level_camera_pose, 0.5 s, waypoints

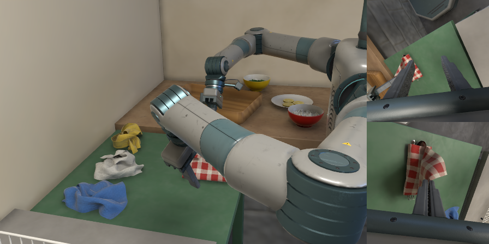R 66 566 1165, -15 86 -49, -24 -51 -82, 2. L 27 472 792, 22 84 50, -56 52 -64, 60. Base. Camera 694, -2 39 92, 100 4 0
R516641541485586451476449418002 L507618448522584550444552436060 B500500500

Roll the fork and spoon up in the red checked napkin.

R519651551482577439479436426000 L507618448522584549444552436060
